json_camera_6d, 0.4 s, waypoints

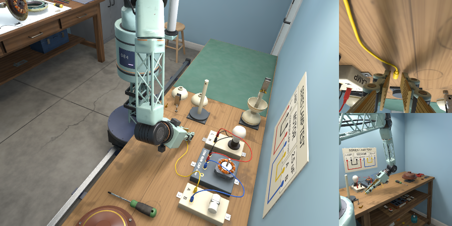R 88 98 1137, 47 9 88, -75 -49 45, 24. Base. Camera 840, 10 -75 -66
{"arm": {"position": [0.088, 0.098, 1.137], "rotation": [-0.475, 0.865, 0.160, -0.747, -0.493, 0.447], "gripper": 0.024}, "base": [0.000, 0.000, 0.000]}

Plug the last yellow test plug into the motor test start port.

{"arm": {"position": [0.088, 0.099, 1.137], "rotation": [-0.476, 0.865, 0.159, -0.747, -0.493, 0.447], "gripper": 0.000}, "base": [0.000, 0.000, 0.000]}
